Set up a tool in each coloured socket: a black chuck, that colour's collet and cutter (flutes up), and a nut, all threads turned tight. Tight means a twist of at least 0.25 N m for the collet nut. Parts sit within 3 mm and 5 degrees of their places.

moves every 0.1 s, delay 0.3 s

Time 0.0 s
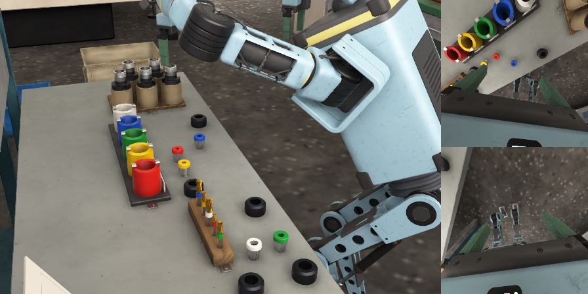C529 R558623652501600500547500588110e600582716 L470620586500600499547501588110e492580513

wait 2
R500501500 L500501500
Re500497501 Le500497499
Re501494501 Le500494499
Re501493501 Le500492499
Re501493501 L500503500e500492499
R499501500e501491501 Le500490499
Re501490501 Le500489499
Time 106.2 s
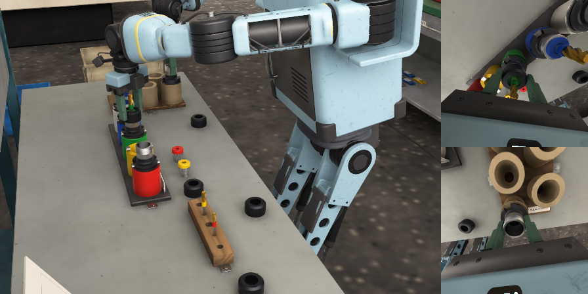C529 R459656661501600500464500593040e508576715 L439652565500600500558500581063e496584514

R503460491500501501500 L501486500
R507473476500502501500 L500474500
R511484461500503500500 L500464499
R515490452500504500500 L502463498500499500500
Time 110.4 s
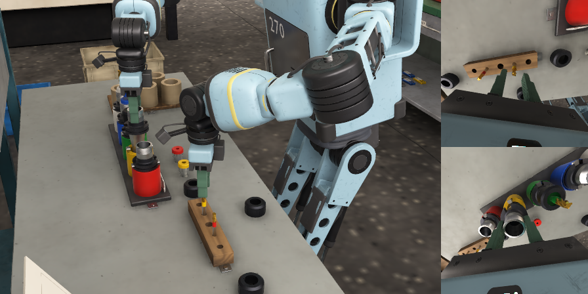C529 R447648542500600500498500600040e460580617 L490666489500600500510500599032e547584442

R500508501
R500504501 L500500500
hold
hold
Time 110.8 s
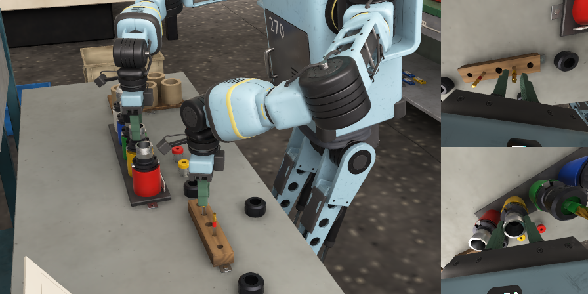C529 R448658542500600500498500600040e461584616 L490670488499600500510500599011e547585443

hold
hold
R499501500500500500523
hold
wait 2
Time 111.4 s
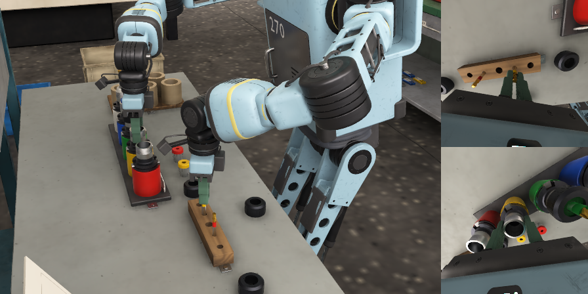C529 R448659542500600500498500600040e461584616 L490670488499600500510500599009e546585443

R501500500
hold
R500496500
R500489500
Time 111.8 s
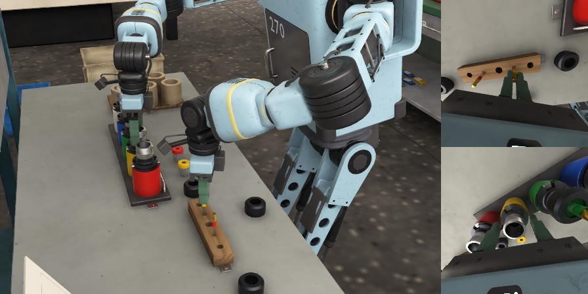C529 R448659542500600500498500600063e461585616 L490670489500600500510500599009e546585443

R501480500
R504472500
R513476500500500500491
R525491501
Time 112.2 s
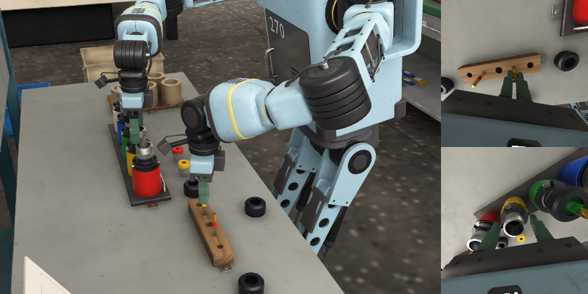C529 R448656542500600500498500600063e461582617 L490670489500600500510500599009e546585443

R536508501
R543520500e500506498
R543527500
R539531500
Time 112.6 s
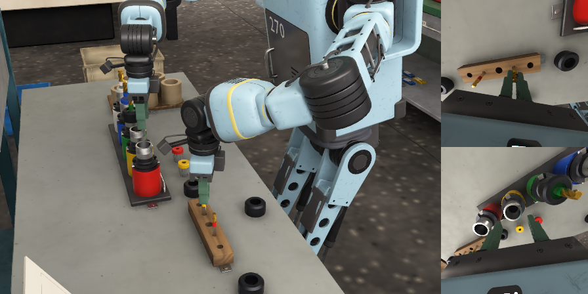C529 R455649542500600500498500600054e460579618 L490670489499600500510500599009e546585443

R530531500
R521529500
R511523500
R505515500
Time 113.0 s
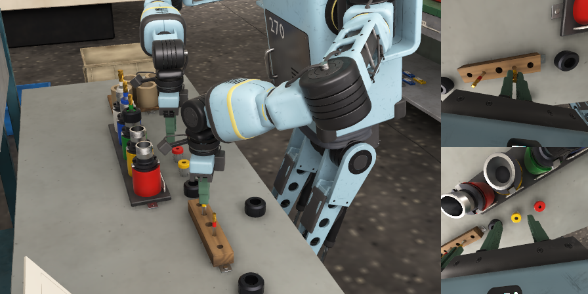C529 R473661542500600500498500600054e461585616 L490670489499600500510500599009e546585442

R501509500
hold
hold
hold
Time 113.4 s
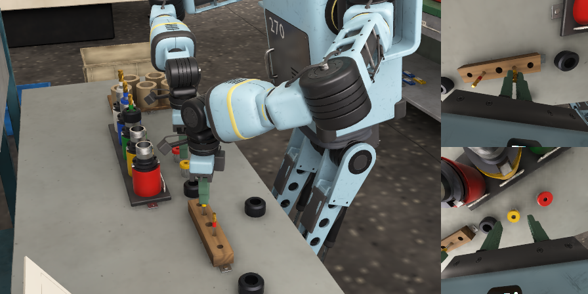C529 R478670542500600500498500600054e462590614 L490670489500600500510500599009e546585442

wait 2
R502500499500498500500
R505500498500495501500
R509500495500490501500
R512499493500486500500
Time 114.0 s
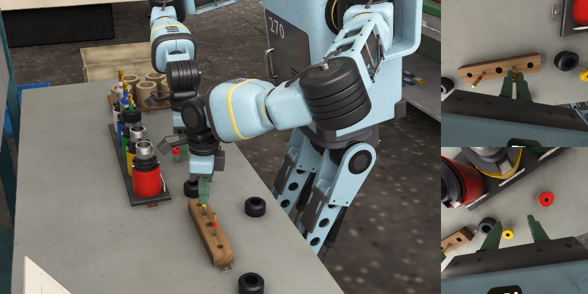C529 R478670542500600500497500600054e463590614 L490670489500600500510500599009e546585443

R514499492501483500500
R515500491501482500500
R514500491500483500500
R513500492500484500500
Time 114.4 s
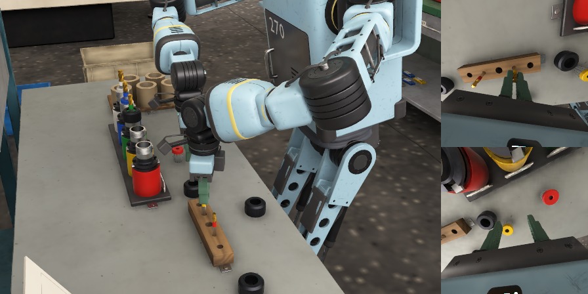C529 R482670540500600500481500598054e464589610 L490670489500600500510500599009e546585443

R511500494500487500500
R508500496500490500500
R506500497500493500500
R504500497500495500500
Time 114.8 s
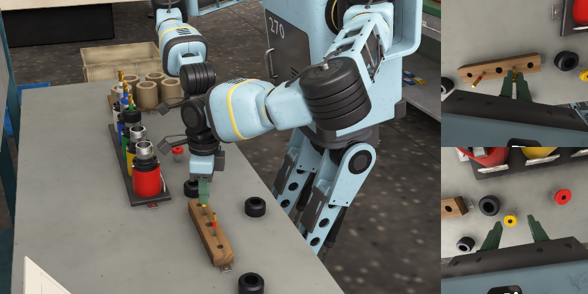C529 R488670536499600500457500590054e466589606 L490670489499600500510500599009e546585443

hold
hold
hold
hold
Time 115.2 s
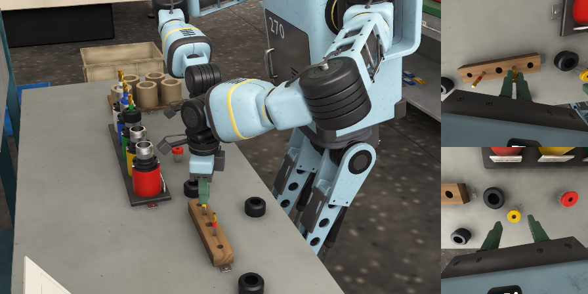C529 R490670535499600500448500586054e466589604 L490670489499600500510500599009e546585443

hold
R501504500
R501510501
R500516501
R500519501
R500517500
R500511500
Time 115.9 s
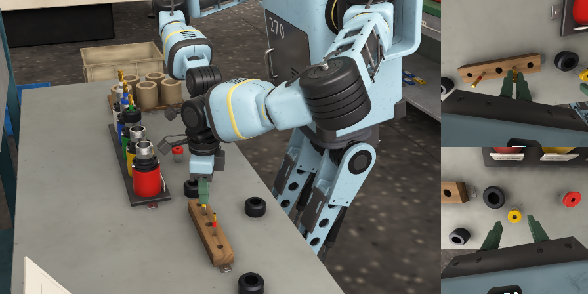C529 R490673535499600500448500586054e467592604 L490670489499600500510500599009e546585442

R500505500
R500502500
hold
R500500500500500499468
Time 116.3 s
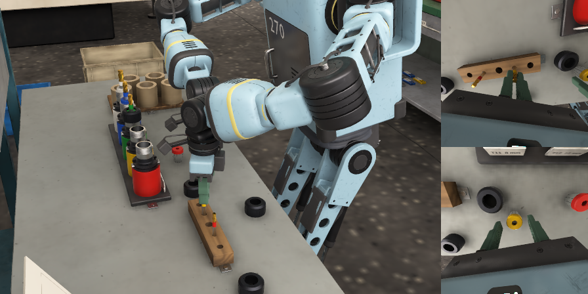C529 R490679535499600500448500586054e468595604 L490670489499600500510500599009e546585442

hold
R500500500500500500500
hold
R500500500
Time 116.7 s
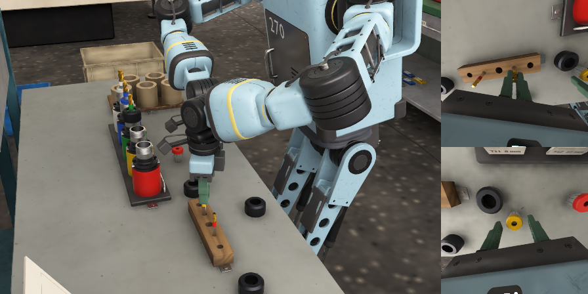C529 R491679535500600500448500586046e468595604 L490670489499600500510500599009e546585442

hold
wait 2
R500493500
R499484500
R496470501500502500500
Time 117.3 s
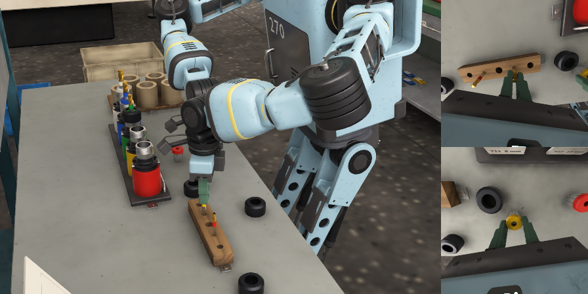C529 R491679535500600500448500586031e468595604 L490670489499600500510500599009e546585442

R493459502500504500500
R486453502500504500500
R479454503500504500500
R471459505500504500500
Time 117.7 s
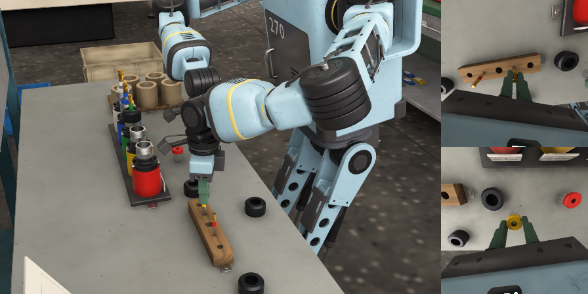C529 R489667536500600500451500587031e465588606 L490670489499600500510500599009e546585442

R464464506500504500500
R458470507500504500500
R455475507500504500500
R455480507501504500500
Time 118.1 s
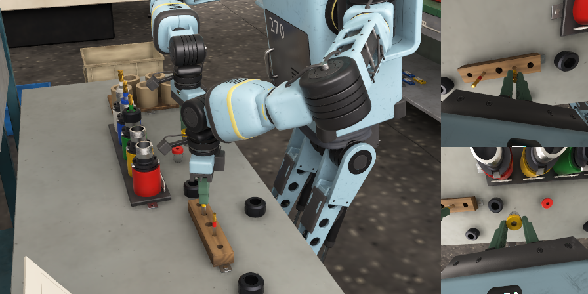C529 R477650538500600500456500590031e462578612 L490670489499600500510500599009e546585442

R457483506500503500500
R464489506500503500500
R472495505
R482501503500502500500
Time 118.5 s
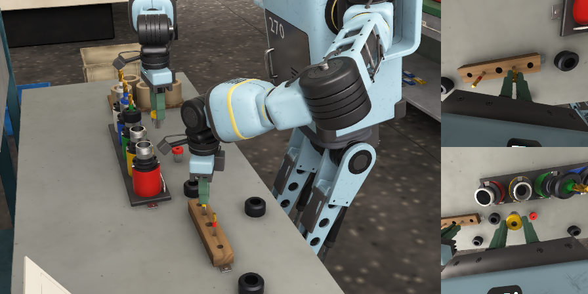C529 R457640540500600500461500592031e460573617 L490670489499600500510500599009e546585442

R491504501
R496504500
R499501500500500501500
hold
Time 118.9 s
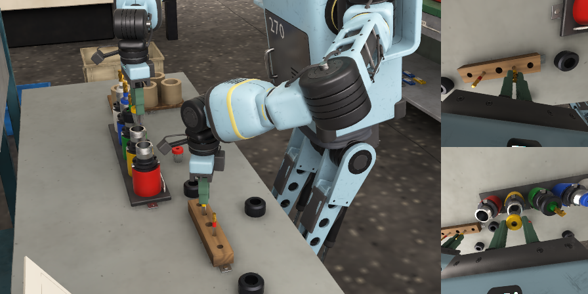C529 R449640542501600500464500593031e460574618 L490670489500600500510500599009e546585442

hold
hold
R500506500
R500513501
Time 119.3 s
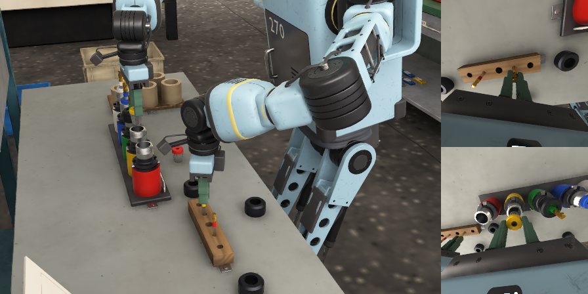C529 R448640542500600500464500593031e460574618 L490670489499600500510500599009e546585442

R500520501
R499522501
R499520500
R500516500500500500523
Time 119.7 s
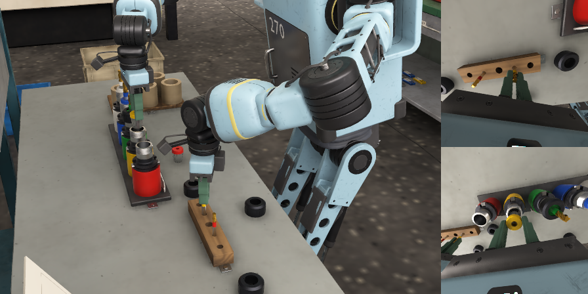C529 R448646542500600500464500593031e460577618 L490670489499600500510500599009e546585442

R500508500
R500503500
hold
hold
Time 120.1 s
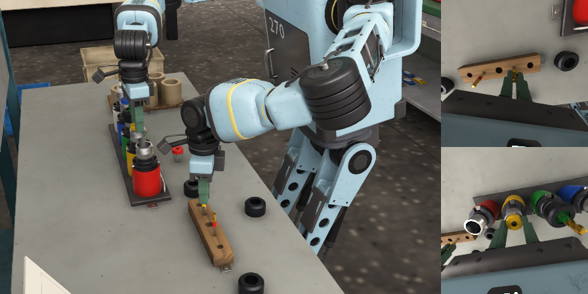C529 R448652542500600500464500593045e460580617 L490669489499600500510500599009e546585443

hold
R500493500 L500493500
R502486502 L500484500
R507484511 L499471501500499500500
R513487521e494487523 L498461503500498499500
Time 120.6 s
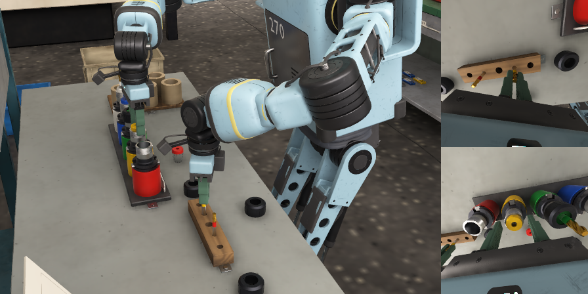C529 R448652542500600500464500593054e460580617 L490669489500600500510500599009e547585442

R519494532500501500500e494489533 L491457512500496499500
R523502541500502499500 L484459521500495500500
R522506547500502499500 L476465530500494500500
R518508548 L472473535500493499500e462487521
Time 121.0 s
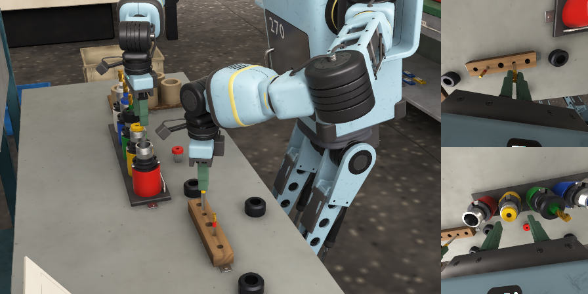C529 R452646548499600500464500593054e458575626 L489656489500600500508500600009e546579442

R511509549500501500500 L469478538500493500500e459488525
R506509551500502500500 L468480539500494501500
R501509552 L468483540500494500500
R497507551501501500500 L467482540500493500500
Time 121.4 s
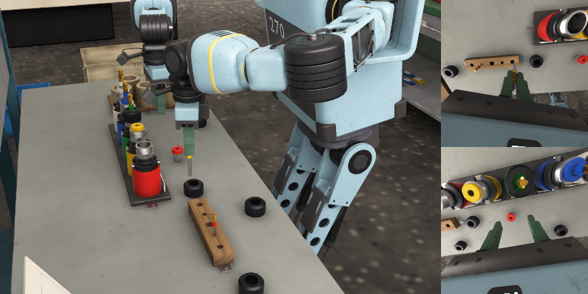C529 R461649568500600500466500594054e458575647 L479642503500600500498500600009e531573450

R494508549501501499500 L468485540500493500500
R492507544500501499500e515498540 L468486539500494501500
R494505532500501500500 L470487537500494501500
R496502519 L472489533500494500500
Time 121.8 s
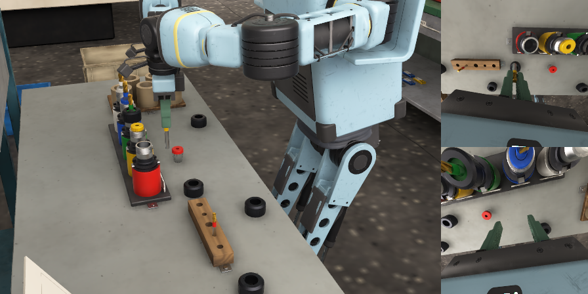C529 R460652591500600500468500595054e463576668 L465634520500600500488500599009e515571465

R498501509 L477493527501496500500
L482497522501497501500
R500500500 L487500516500497501500
L490502512
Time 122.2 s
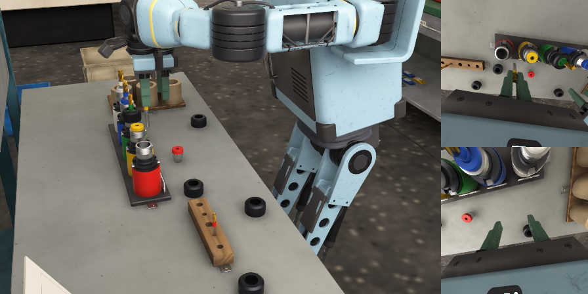C529 R458654603500600500469500595054e467576677 L452629536501600500479500598009e505569481

L494504507500499500500
L496505504500499500500
hold
hold
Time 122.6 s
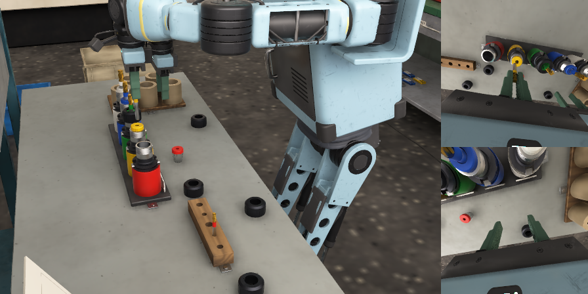C529 R458654603500600500469500595054e467576677 L447629543500600500476500597009e502570487

hold
hold
hold
L500502500
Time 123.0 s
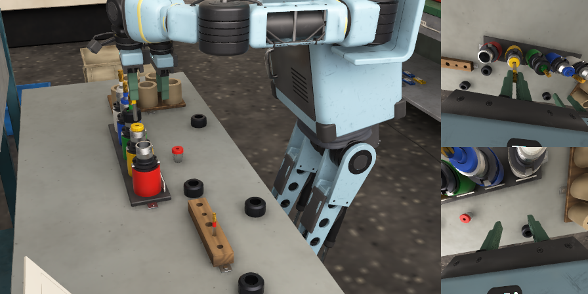C529 R458654603500600500469500595054e467576677 L447630543500600500476500597009e501570488

L501504500
L501506500
L501506500
L501507500
L501507500
L500507500
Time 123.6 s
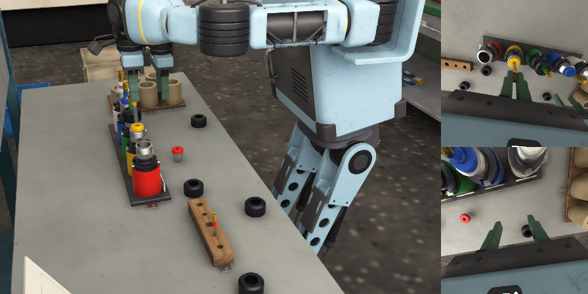C529 R458654603500600500469500595054e466576677 L447632543500600500476500597009e502572488

L500506500
hold
L500501500
hold
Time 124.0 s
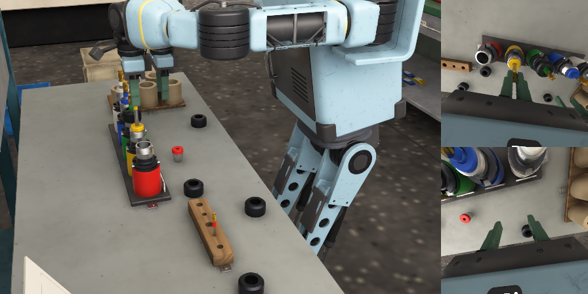C529 R458654603500600500469500595054e467576677 L447635543500600500476500597009e502573488

hold
L500506500
L500513500
L500516500
L500515500
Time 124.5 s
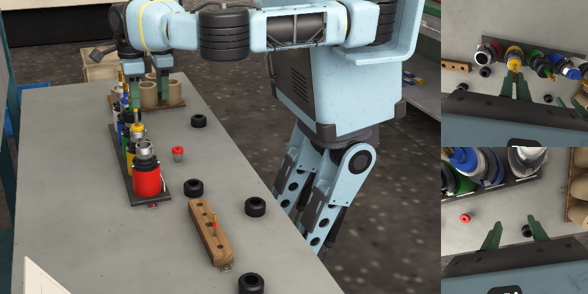C529 R458654603500600500469500595054e467576677 L447636543500600500476500597009e501574488

L500512500e500503502
L500509500500500500523
L500504500
hold
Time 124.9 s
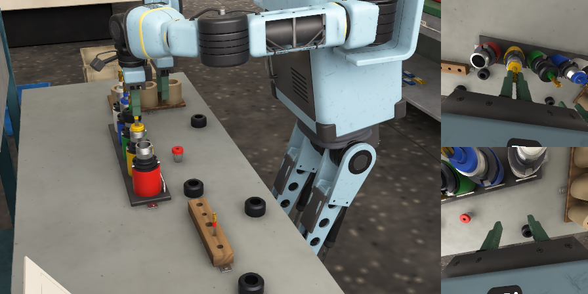C529 R458654603500600500469500595054e467576677 L447642543500600500476500597009e501577488

hold
hold
hold
L500499500
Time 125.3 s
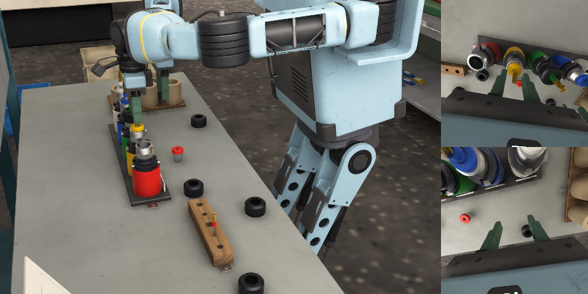C529 R458654603500600500469500595054e467575677 L447644543500600500476500597032e501577488

L500493500
L500486499
R501501497 L502479497
R502503493 L506477492
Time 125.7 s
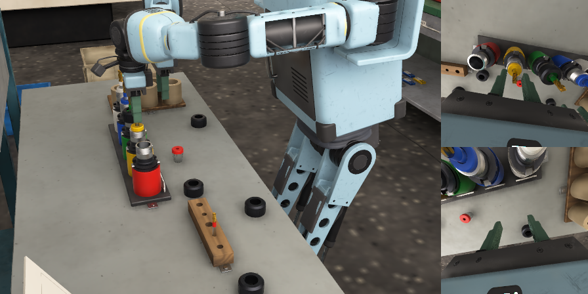C529 R458654603500600500469500595054e467575677 L447644543500600500476500597032e501576488

R504506486 L514486480
R506508480 L522498468
R509510473 L527506460
R510511469 L530509457
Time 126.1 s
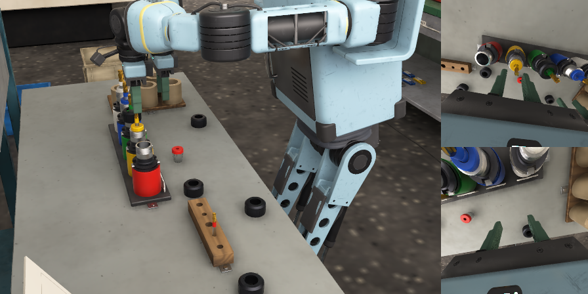C529 R459655601500600500470500595054e465576674 L449635541500600500476500597032e504572483

R511512468 L531513456
R510513467 L531514456
R510513467 L531515457e535502465
R510512467 L530515457
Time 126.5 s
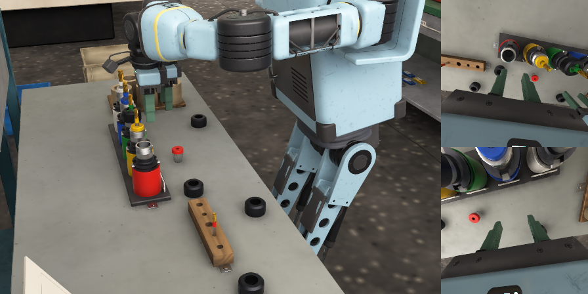C529 R462660589500600500469500595054e461580661 L461638523499600500476500597032e516573464

R510512469 L530514457
R510512471 L531515457
R509510475 L530514457
R507507479 L529514457
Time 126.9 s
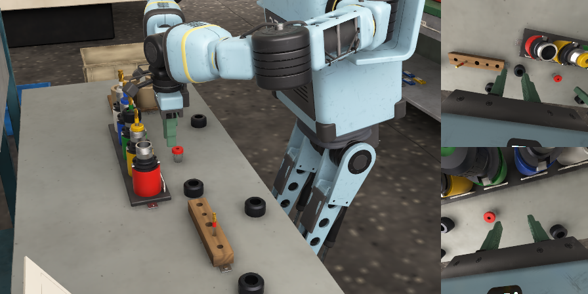C529 R467665575500600500469500595054e459585646 L474644504500600500476500597032e532575450

R505506484e500502482 L529515459
R503505488 L527514462
R503503492 L522512468
R502502495 L517511475
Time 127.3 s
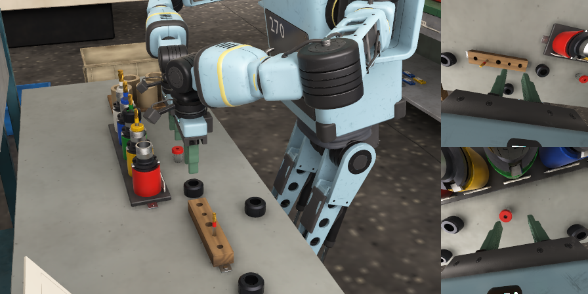C529 R471669565500600500469500595054e459588636 L487651485500600500476500597032e551577440

R501501497 L511509484e513499497
R500501499 L506506491
L502503496
hold
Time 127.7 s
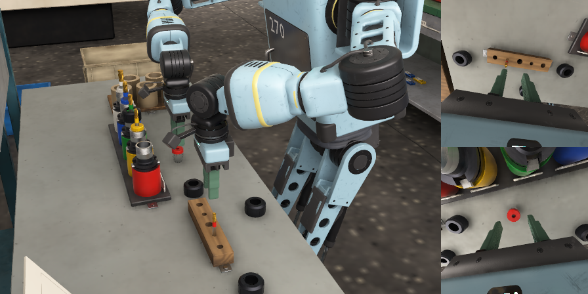C529 R472671561500600500469500595054e459589633 L496656473500600500476500597032e562578437

hold
hold
hold
R500504500 L499506499
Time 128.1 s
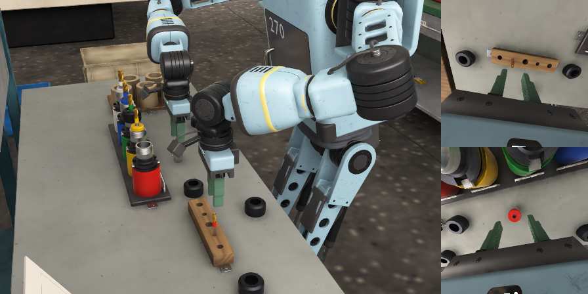C529 R472671561500600500469500595054e459589633 L497657471500600500476500597032e563578437

R500509500 L499513497
R499515500 L499522496
R499518500 L499526496
R500516500 L499523498
R500511500 L499515499
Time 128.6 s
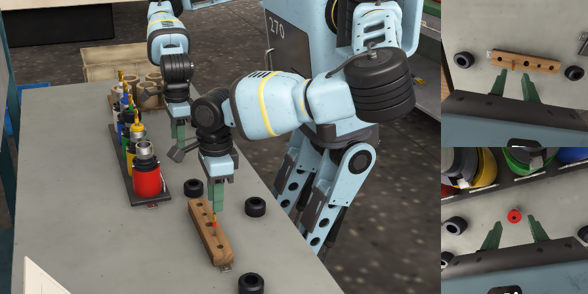C529 R472674561500600500469500595054e459591633 L496662470500600500476500597032e562580437

L500507500
R500502500
hold
R500500500500500500468 L500500500500499500468
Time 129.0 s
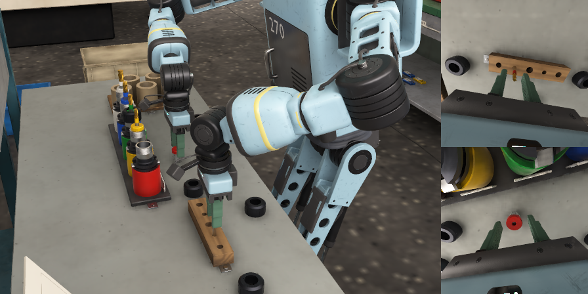C529 R472679561500600500469500595054e460594632 L496670469500600500476500597032e560583438

hold
hold
hold
hold
